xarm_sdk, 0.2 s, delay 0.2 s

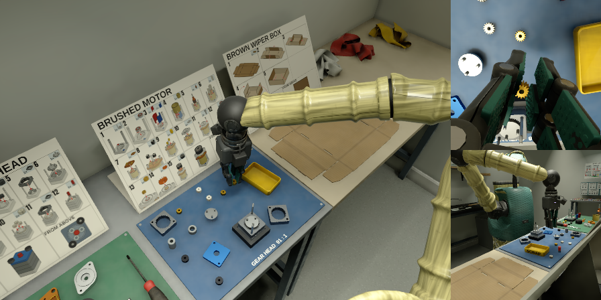R 659 -121 118, 2 1 -100, -3 -100 -1, 14. Camera 113 147 890, 61 -28 -74, -40 -92 1
arm.set_servo_cartesian([659.2, -120.6, 118.4, -179.7, -1.1, -1.7])
arm.set_gripper_position(103)

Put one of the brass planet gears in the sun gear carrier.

arm.set_servo_cartesian([578.0, -135.3, 130.1, -179.8, -0.5, -2.4])
arm.set_gripper_position(80)
